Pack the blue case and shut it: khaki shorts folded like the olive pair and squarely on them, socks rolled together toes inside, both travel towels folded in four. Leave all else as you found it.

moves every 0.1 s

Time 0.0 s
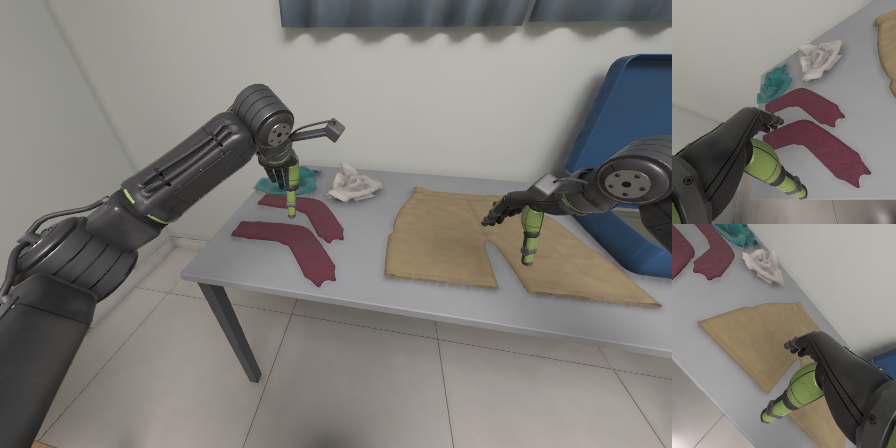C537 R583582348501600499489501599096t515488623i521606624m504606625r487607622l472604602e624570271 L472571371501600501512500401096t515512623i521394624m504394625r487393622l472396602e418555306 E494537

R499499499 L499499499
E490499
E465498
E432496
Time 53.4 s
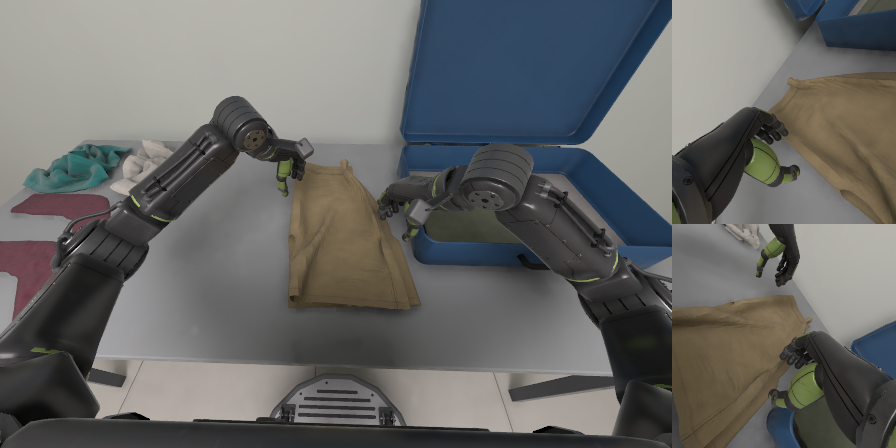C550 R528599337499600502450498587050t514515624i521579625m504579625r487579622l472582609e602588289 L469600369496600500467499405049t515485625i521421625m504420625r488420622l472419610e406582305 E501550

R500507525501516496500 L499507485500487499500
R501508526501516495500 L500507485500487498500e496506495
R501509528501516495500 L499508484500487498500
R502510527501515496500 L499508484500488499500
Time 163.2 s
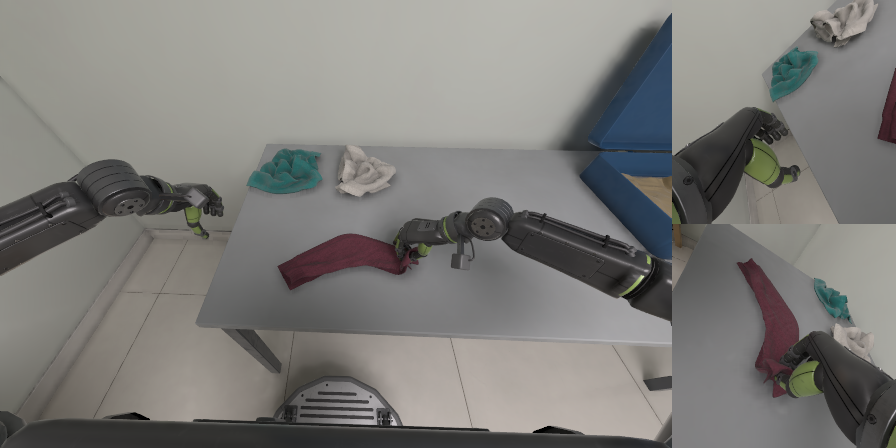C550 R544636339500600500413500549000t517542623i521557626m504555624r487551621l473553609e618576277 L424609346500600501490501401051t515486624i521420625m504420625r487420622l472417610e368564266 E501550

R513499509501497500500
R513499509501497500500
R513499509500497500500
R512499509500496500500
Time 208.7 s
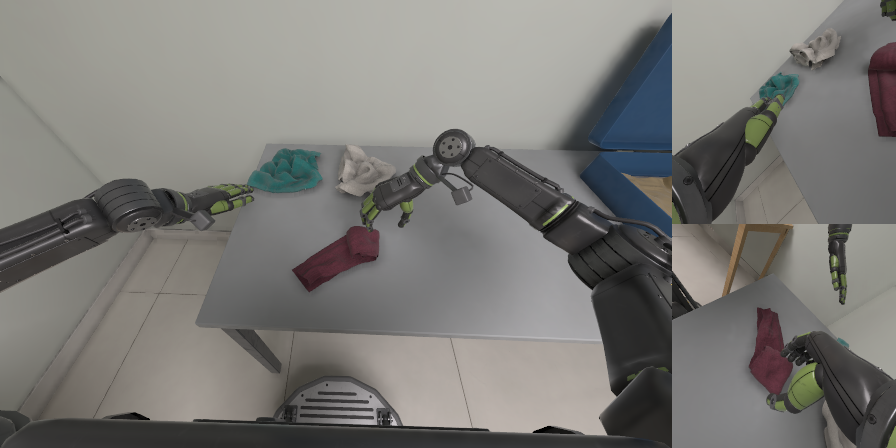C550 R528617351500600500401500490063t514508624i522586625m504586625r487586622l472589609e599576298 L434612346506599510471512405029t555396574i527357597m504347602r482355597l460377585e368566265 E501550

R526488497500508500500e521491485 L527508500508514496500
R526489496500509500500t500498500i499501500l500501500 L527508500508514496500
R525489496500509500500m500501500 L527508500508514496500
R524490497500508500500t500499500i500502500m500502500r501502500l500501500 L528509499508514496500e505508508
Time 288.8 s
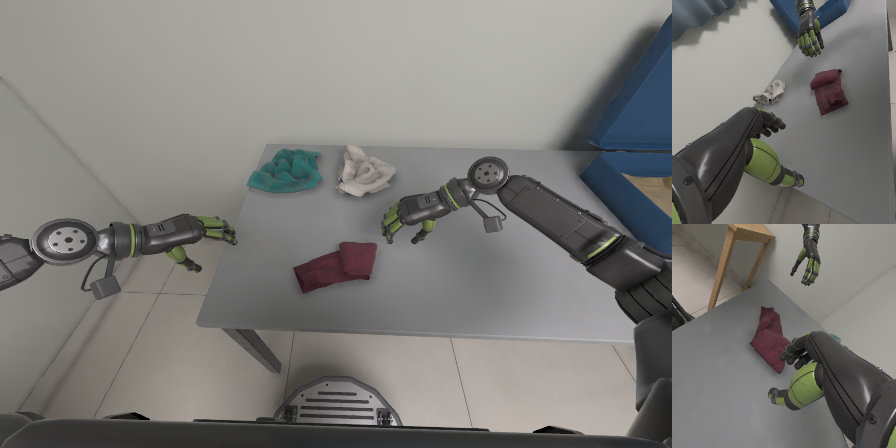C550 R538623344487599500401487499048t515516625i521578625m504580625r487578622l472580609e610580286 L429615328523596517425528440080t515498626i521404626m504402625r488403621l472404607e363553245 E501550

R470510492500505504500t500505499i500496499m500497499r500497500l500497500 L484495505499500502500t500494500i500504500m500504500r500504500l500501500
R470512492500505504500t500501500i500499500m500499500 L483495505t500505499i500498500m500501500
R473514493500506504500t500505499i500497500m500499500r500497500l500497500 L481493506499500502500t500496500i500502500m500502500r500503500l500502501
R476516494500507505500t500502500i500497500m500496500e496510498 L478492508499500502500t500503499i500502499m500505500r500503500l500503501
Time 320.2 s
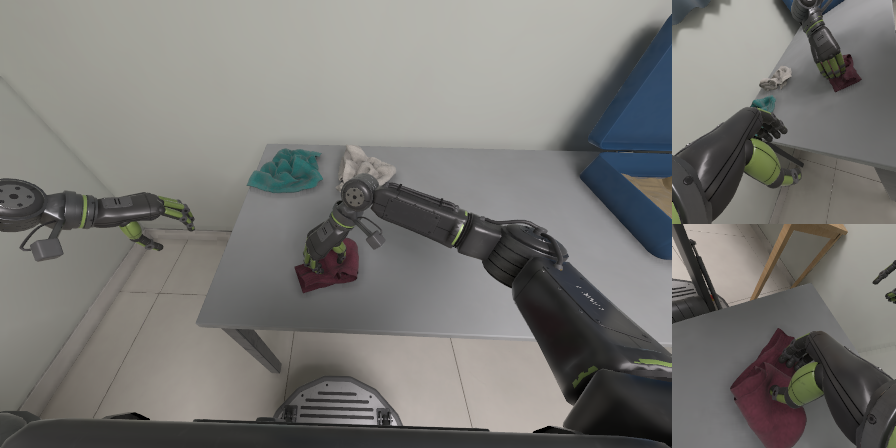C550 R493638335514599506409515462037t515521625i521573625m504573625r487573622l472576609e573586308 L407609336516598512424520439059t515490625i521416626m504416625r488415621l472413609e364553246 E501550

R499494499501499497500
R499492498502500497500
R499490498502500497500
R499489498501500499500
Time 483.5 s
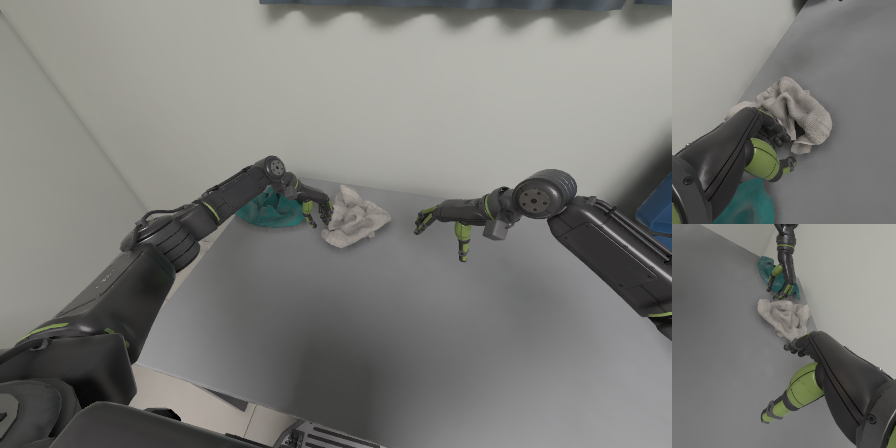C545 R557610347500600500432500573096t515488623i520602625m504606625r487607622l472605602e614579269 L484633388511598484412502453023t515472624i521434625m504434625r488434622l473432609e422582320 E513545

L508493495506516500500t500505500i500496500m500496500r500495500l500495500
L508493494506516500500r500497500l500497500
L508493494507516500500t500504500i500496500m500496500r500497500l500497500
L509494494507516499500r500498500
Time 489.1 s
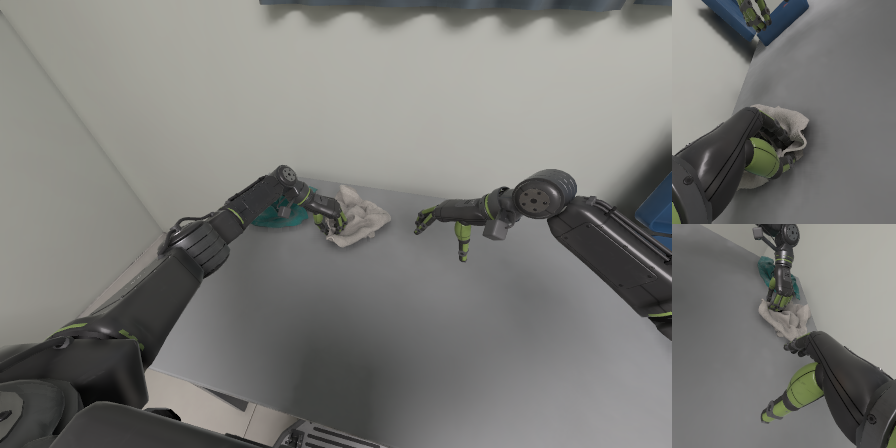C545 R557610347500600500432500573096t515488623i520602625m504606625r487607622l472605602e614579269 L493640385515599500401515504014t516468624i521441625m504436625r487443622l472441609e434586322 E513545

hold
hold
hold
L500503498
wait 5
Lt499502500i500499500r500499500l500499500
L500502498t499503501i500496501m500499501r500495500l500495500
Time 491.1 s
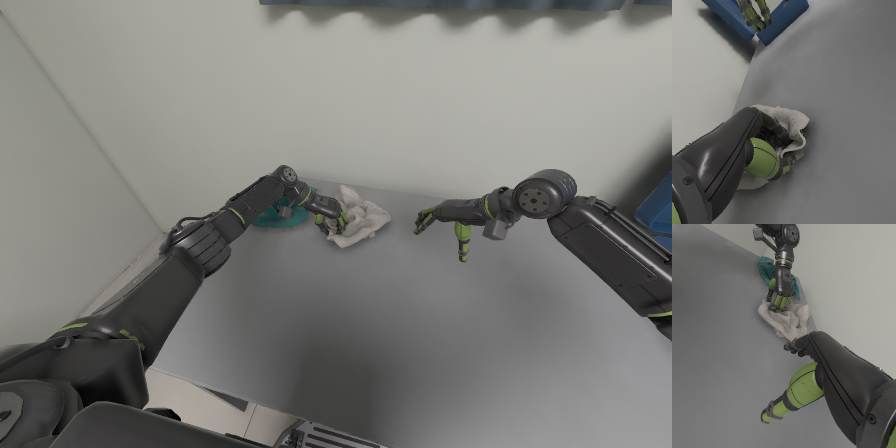C545 R557610347500600500432500573096t515488623i520602625m504606625r487607622l472605602e614579269 L494640385515599500401515504014t516466623i521438625m504435625r487437622l473435609e435586322 E513545

Lt501483494i499509497m500505498r500503500l500502500
L500501498t501488496i499506498m500504499l500502500
L500501498t501494498r500502500l500502500
Lt501496499i500503499r500502500l500502500
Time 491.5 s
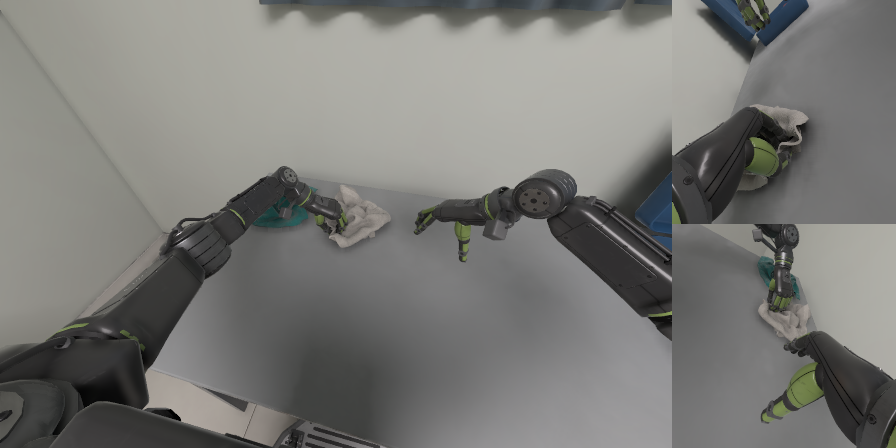C545 R557610347500600500432500573096t515488623i520602625m504606625r487607622l472605602e614579269 L494641385516599500401516504002t516457620i520441623m504439623r487439622l473437609e435587321 E513545

L499502499t500499500i500502500m500500501r500502500l500502500
Lt500502501i500501500r500502500
L499502499t500504502i500500501m500499501r500502500
L499503499t500505502r500502500l500501500
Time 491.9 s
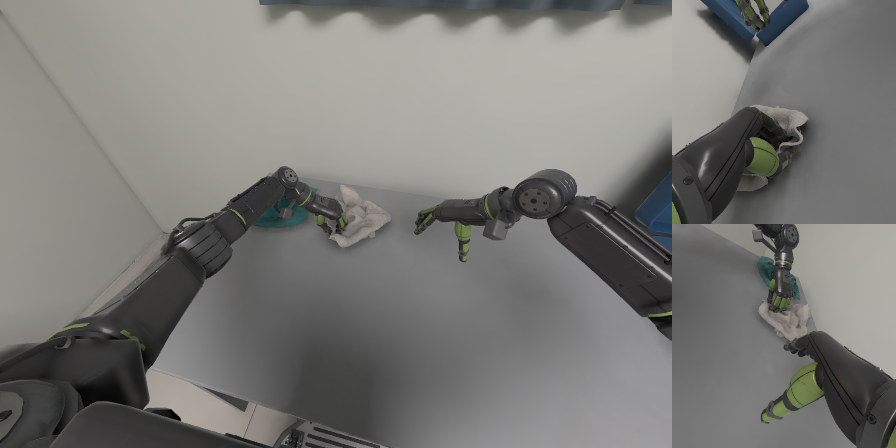C545 R557610347500600500432500573096t515488623i520602625m504606625r487607622l472605602e614579269 L494641385516599500401516504004t516459621i520440624m504439624r487440622l473439609e435587322 E513545

Lt500506502i501499501r500502500
Lm500498501
Lt499507502i500498500r500499500l500498500
L499503498t499506502i500499500r500502500l500501500
Lt500501501i500502500m500499501
Lt500496499i500505499m500501500
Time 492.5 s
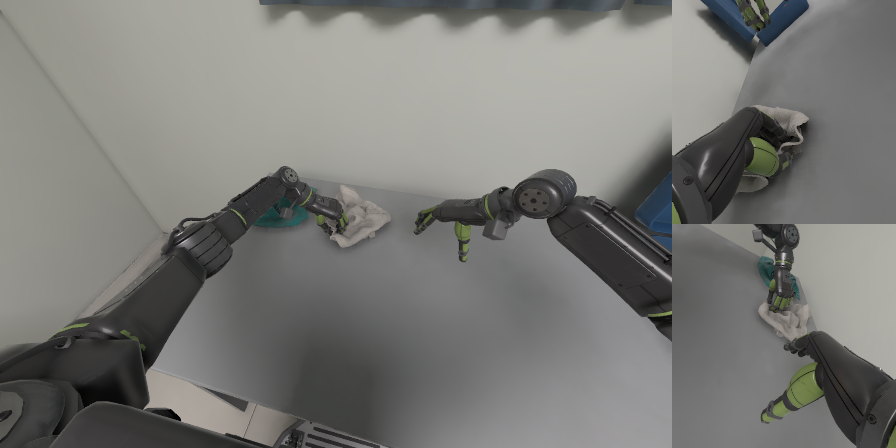C545 R557610347500600500432500573096t515488623i520602625m504606625r487607622l472605602e614579269 L495641385516599500401516504005t516460622i521440625m504439624r487441622l472440609e435587322 E513545

Lt501493498i500506498m500502499
Lt501487496i499509497m500504499l500501500
L499503499t501489496r500502499
Lt502481492i499512496m500505499
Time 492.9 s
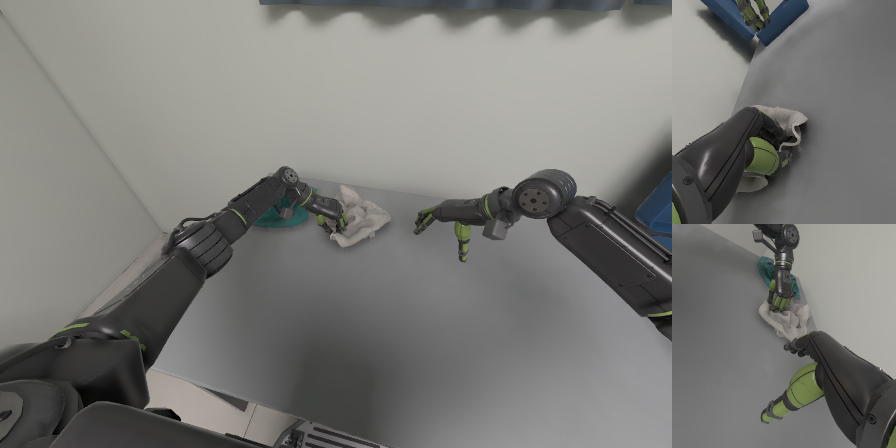C545 R557610347500600500432500573096t515488623i520602625m504606625r487607622l472605602e614579269 L495641385516599500401516504001t516458622i520442624m504441624r487442622l472441609e435587322 E513545

Lt502482492r500503500l500501500
L500502498t503480490i500515494m500505498l500502500
Lt503480491i500515495r501503500
Lt503479490i500516494m500505498l500502500
L499503498i499516494r500503500
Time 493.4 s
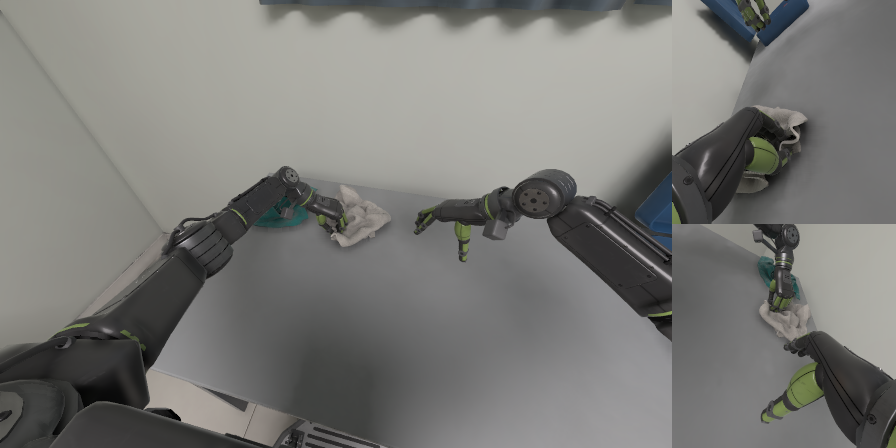C545 R557610347500600500432500573096t515488623i520602625m504606625r487607622l472605602e614579269 L495641385516599500401516504000t516456622i521442625m504444624r487444622l472443609e435587322 E513545

L500503498t503478489i498517493m500506498l500502500
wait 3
Lr501502500
hold
hold
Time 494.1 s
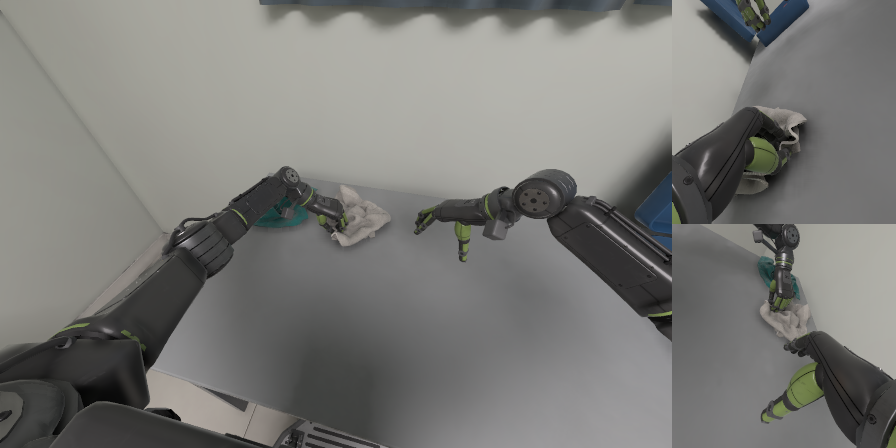C545 R557610347500600500432500573096t515488623i520602625m504606625r487607622l472605602e614579269 L495641385516599500401516504000t515456622i520442625m504445623r488446622l472446609e436587322 E513545

hold
L498497498
L498490496
L498480495499499500500t504478489
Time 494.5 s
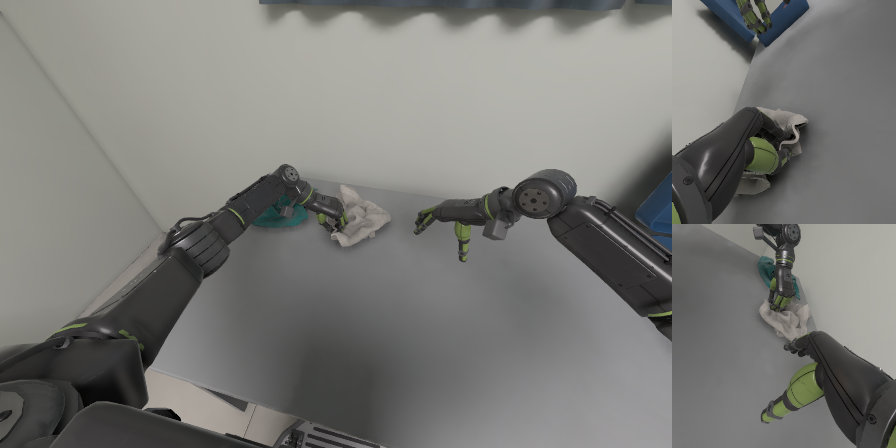C545 R557610347500600500432500573096t515488623i520602625m504606625r487607622l472605602e614579269 L495639384515599500401515504000t515456622i520442625m504445623r488447622l472446609e434587321 E513545

L498472495500499499500
L498468494500498498500
L498468494500497497500
L499469494499497497500
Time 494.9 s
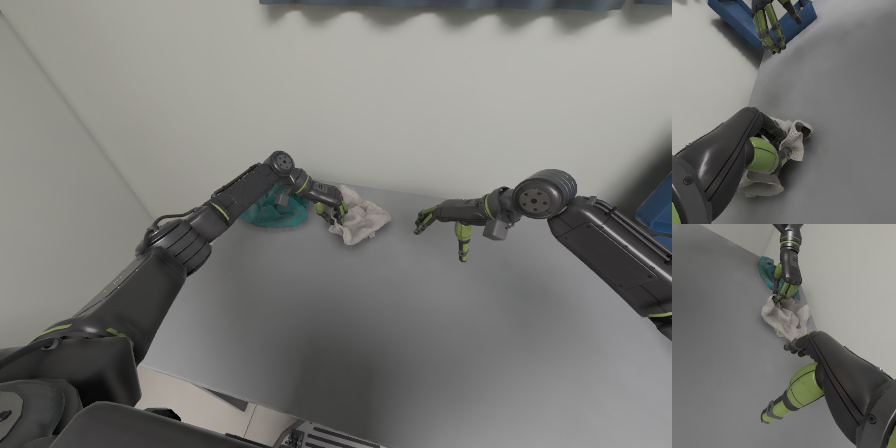C545 R557610347500600500432500573096t515488623i520602625m504606625r487607622l472605602e614579269 L494625382518598500402518501000t514456622i519442625m504445624r488447622l472446609e426585321 E513545

L499470494499497498500
L498469494500497498500
L498469494500497498500e487490500
L498470494500497498500
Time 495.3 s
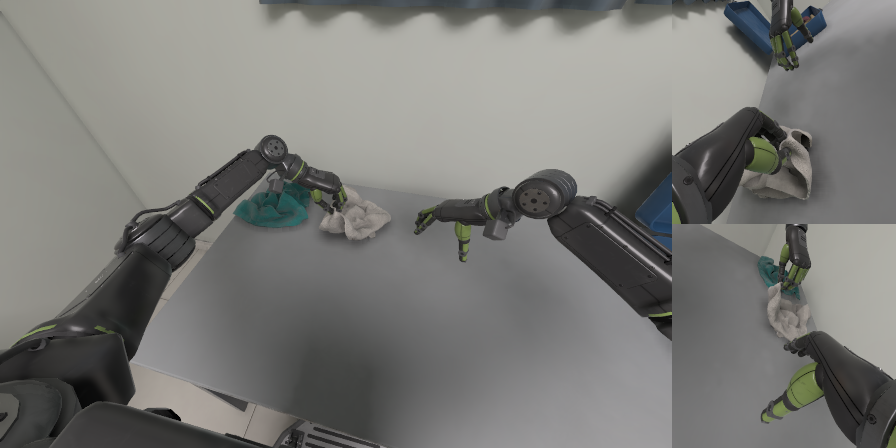C545 R557610347500600500432500573096t515488623i520602625m504606625r487607622l472605602e614578269 L494612380521598500402521496000t514456622i519442625m504445624r488448622l472446609e420582320 E513545

L498470493500498498500
L498470492500498497500
L498471492500497497500
L498471491500497497500
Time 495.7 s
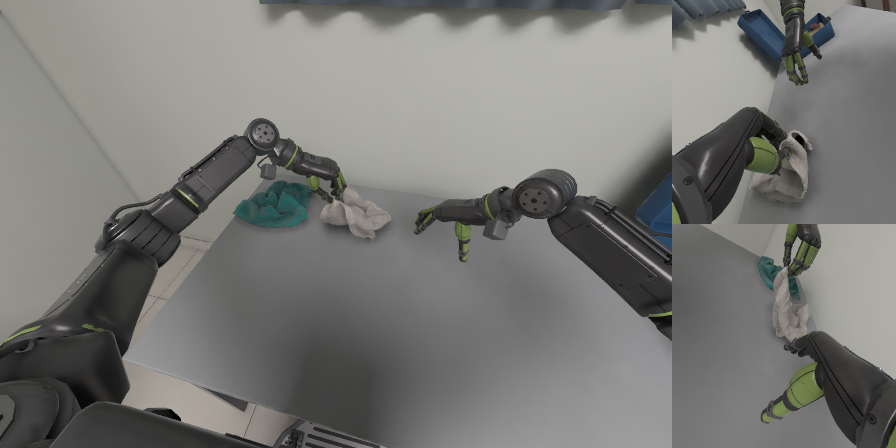C545 R557610347500600500432500573096t515488623i520602625m504606625r487607622l472605602e614578269 L493601377524597501403524493000t514456622i519442625m504445624r488448622l472446609e415579319 E513545

L498471489500497497500
L499471487500498496500
L499472487500498496500
L499473486500497497500e488491497
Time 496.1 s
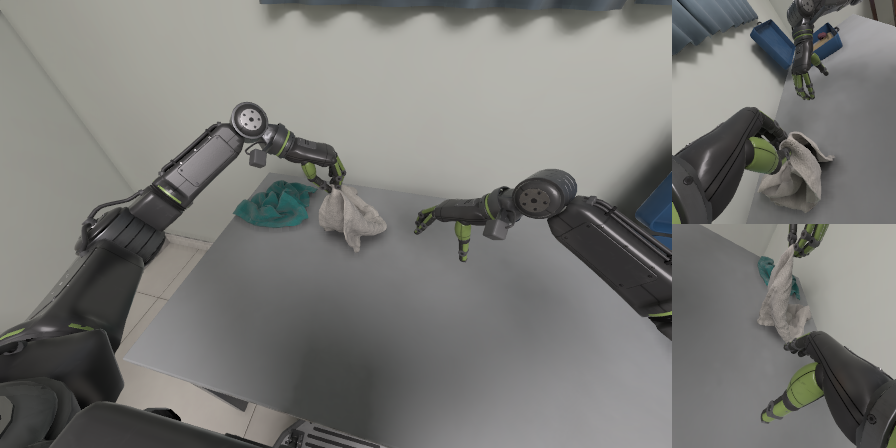C545 R557610347500600500432500573096t515488623i520602625m504606625r487607622l472605602e614578269 L493589372529596503405529490000t514456622i519442625m504445624r488448622l472446609e411576318 E513545

L499473485500497497500
L499473484500498497500
L499473485501498496500
L499473485501497496500
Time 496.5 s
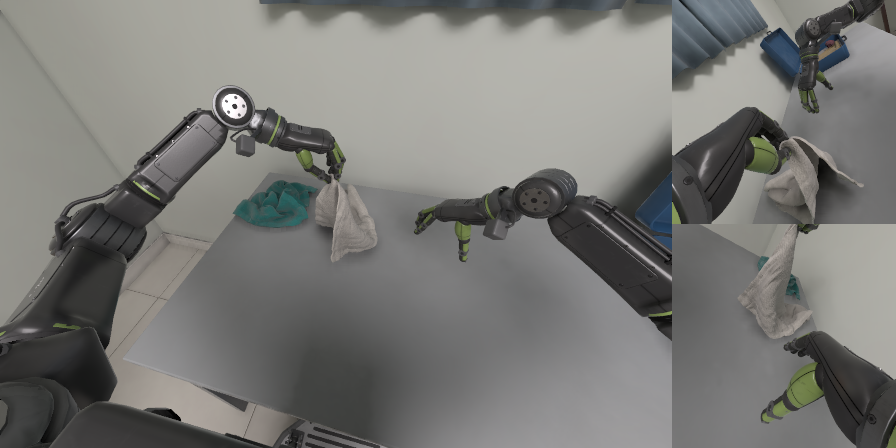C545 R557610347500600500432500573096t515488623i520602625m504606625r487607622l472605602e614578269 L493577366534594505407534486000t514456622i519442625m504445624r488448622l472446609e405573316 E513545

L499473485500497497500
L498472485500498497500i500518493
L498472486500498497500
L498471488500497496500
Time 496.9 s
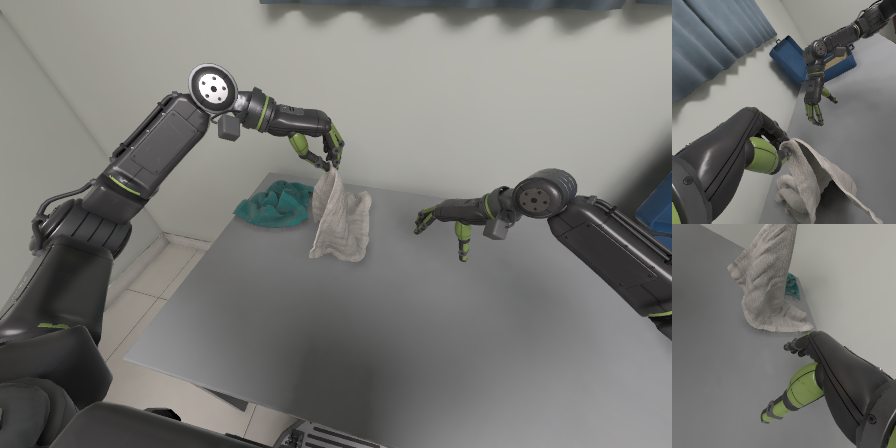C545 R557610347500600500432500573096t515488623i520602625m504606625r487607622l472605602e614578269 L492565360538592507409539482000t514456622i519442625m504445624r488448622l472446609e402569315 E513545

L498471489500497496500t504478489
L498470489501498496500
L498471490501497497500e495487499
L498471491501497497500
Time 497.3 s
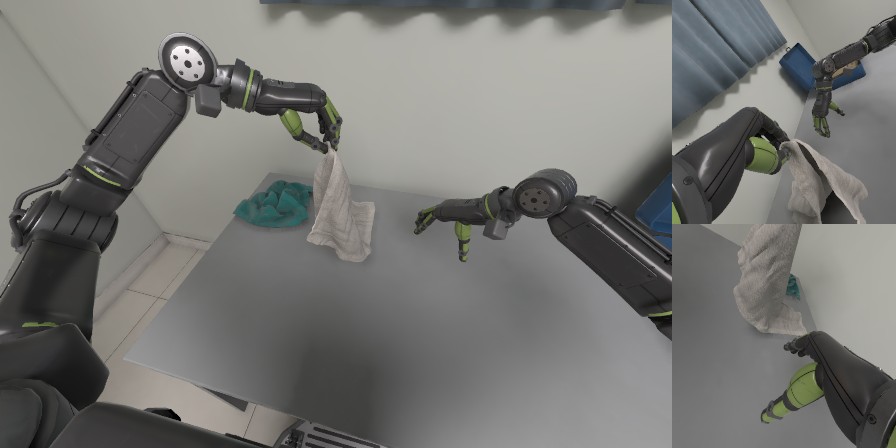C545 R557610347500600500432500573096t515488623i520602625m504606625r487607622l472605602e614578269 L492554356542590509412543479000t514456622i519442625m503445624r488448622l472446609e400565314 E513545

L498470491501497496500
L498470491501497496500
L498470492501497496500
L498470492501497496500
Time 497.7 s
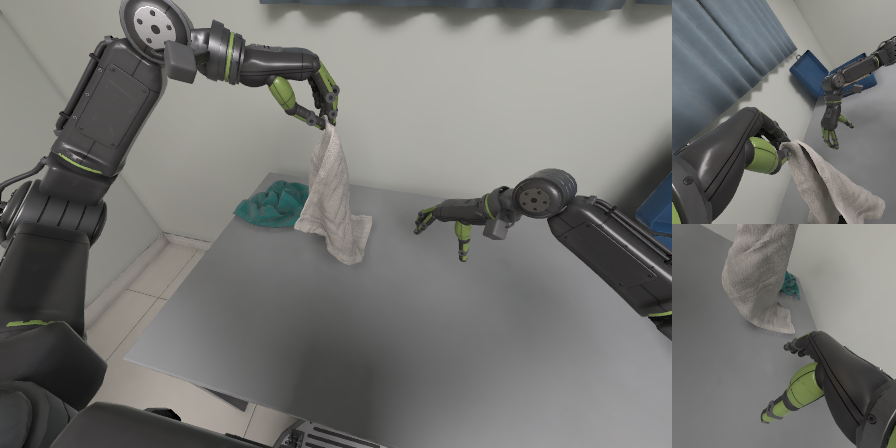C545 R557610347500600500432500573096t515488623i520602625m504606625r487607622l472605602e614578269 L491540353547587513416549476000t514456622i519442625m503445624r488448622l472446609e399560315 E513545

L498471493501497496500
L498476494501498497500
L499483496501499498500
L500490497
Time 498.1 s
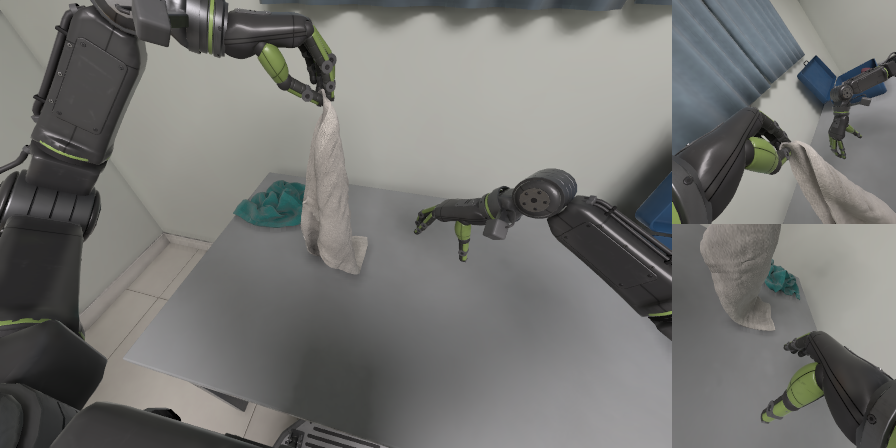C545 R557610347500600500432500573096t515488623i520602625m504606625r487607622l472605602e614578269 L491531351550585516419553474000t514456622i519442625m503445624r488448622l472446609e399557315 E513545

hold
L500499499
hold
hold
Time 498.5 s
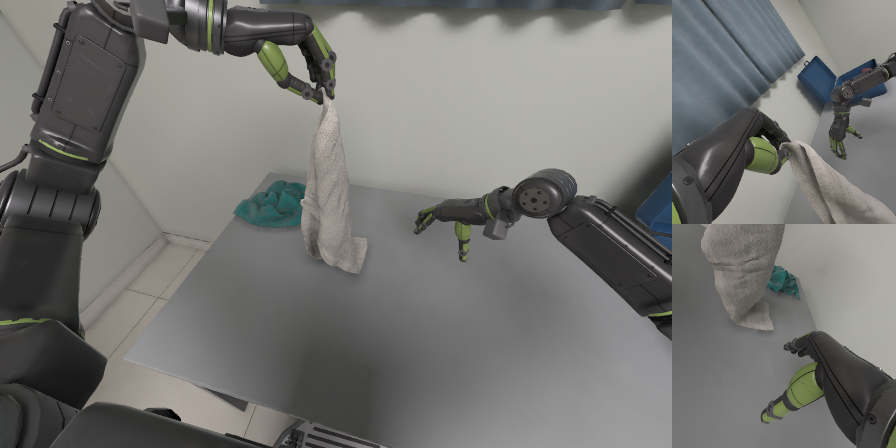C545 R557610347500600500432500573096t515488623i520602625m504606625r487607622l472605602e614578269 L491531351550585516419553474000t514456622i519442625m503445624r488448622l472446609e400556315 E513545

hold
hold
hold
hold
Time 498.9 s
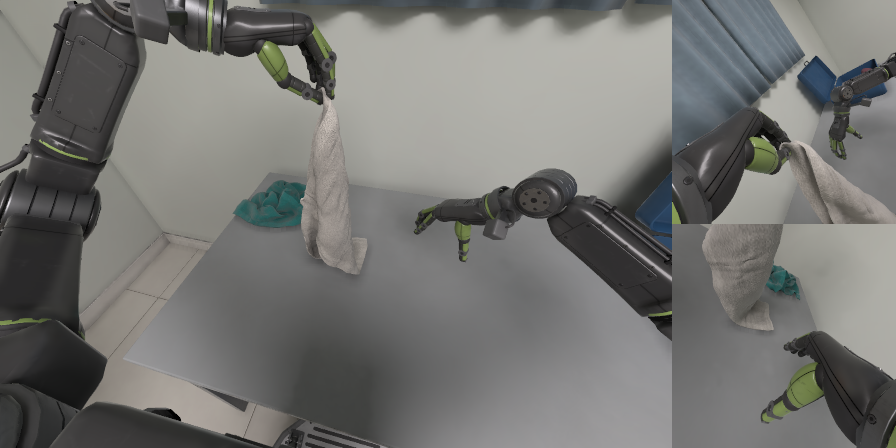C545 R557610347500600500432500573096t515488623i520602625m504606625r487607622l472605602e614578269 L491531351550585516419553474000t514456622i519442625m503445624r488448622l472446609e400556315 E513545

hold
hold
hold
hold
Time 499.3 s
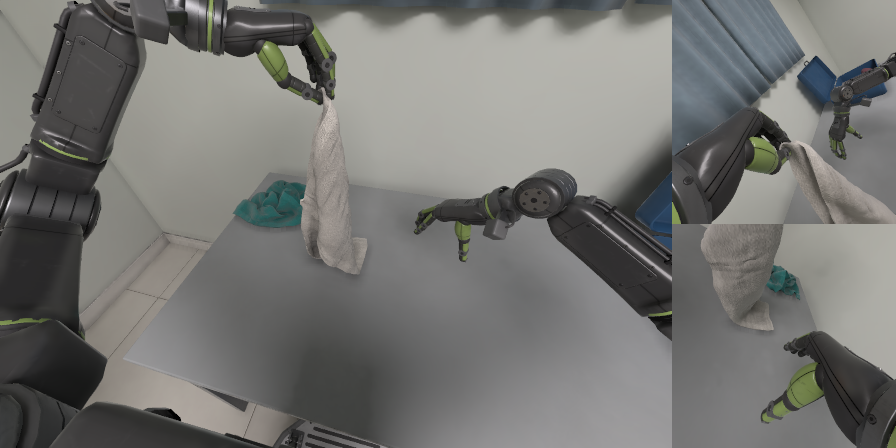C545 R557610347500600500432500573096t515488623i520602625m504606625r487607622l472605602e614578269 L491531351550585516419553474000t514456622i519442625m503445624r488448622l472446609e400556315 E513545

hold
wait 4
R498497498502499500500t500501500i501502499m500499500r500499500l500499501 L500493499500497499500
R496495496503498499500t500503501i501500500m500497500r500496500l500497502 L500487500500494498500
R494493494505497498500 L499481501501492498500
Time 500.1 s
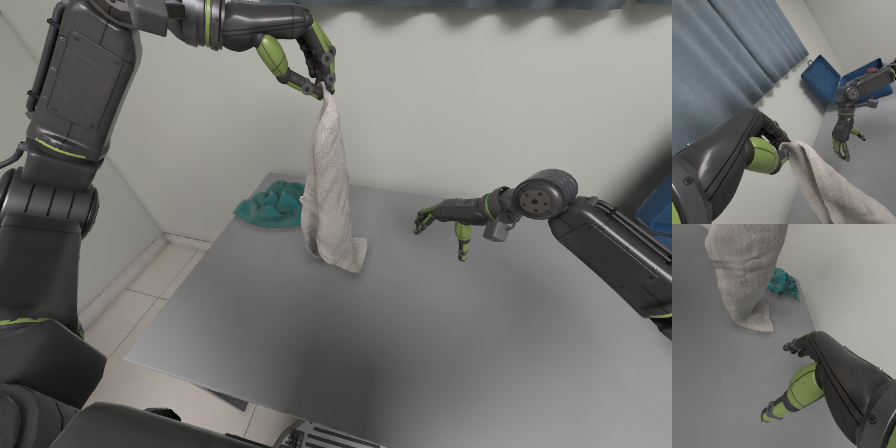C545 R556609347501600502431499572096t515489623i521601626m504605625r487605622l472603603e615578269 L491529351551584518421554471000t514456622i519442625m503445624r488448622l472446609e400555315 E513545

R492491492506496498500t500505501i500499499m500495500r500495500l500497501 L499477502502490498500
R491490492507495498500t500509502m500498501l500498501 L500474502502488498500
R490489492507494497500t500505500m500495500r500496500 L500474502502488498500
R490489492507494497500i500503499m500496500r500497500l500501500 L499475502502488497500
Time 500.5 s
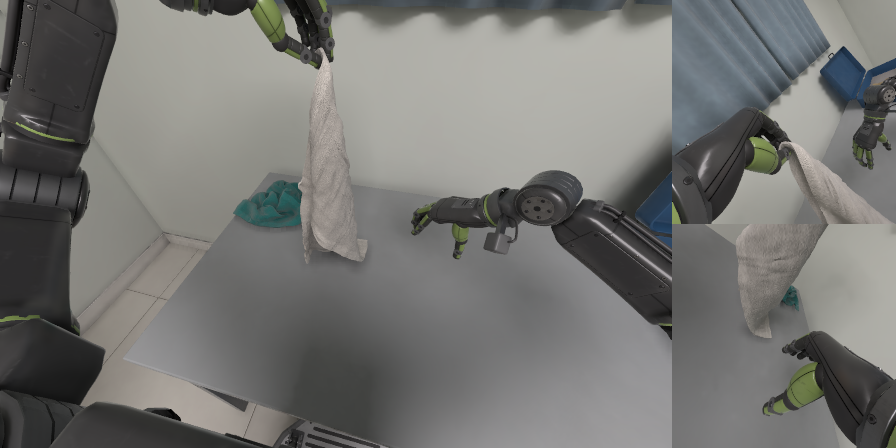C545 R553606345503599511427495568087t515496625i521596627m504601625r487600622l472600604e616578267 L490520353550583526427556461000t514456622i519442625m503445624r488448622l472446609e401549316 E513545

R491489492507495497500t500502499i500498498m500495500r500495500l500496502 L499477503502487497500e501484499
R491490492508495498500t500502500i500504499m500499500 L499479503502487497500e502483499
R491490492508495498500t500511501i500501500m500496500r500496500l501495502 L499480503502488498500
R491491492506495498500t500503500i500499499m500496500r500497500l501499501 L499483503502488498500
